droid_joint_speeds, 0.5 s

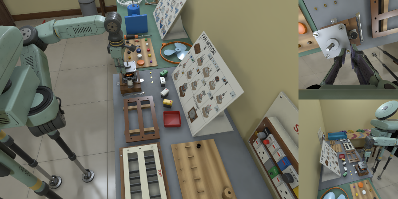R joints -108 111 75 112 65 95 8, 513 312 130, 0 0 -100, -26 -96 0, 14. Torso joints 553. Base. Camera 571 -477 770, 6 66 -75, 99 -14 -4

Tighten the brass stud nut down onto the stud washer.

[0.04, -0.01, 0.02, -0.03, 0.02, 0.01, -0.70, 1.00, -0.001, 0.000, 0.000, 0.000]
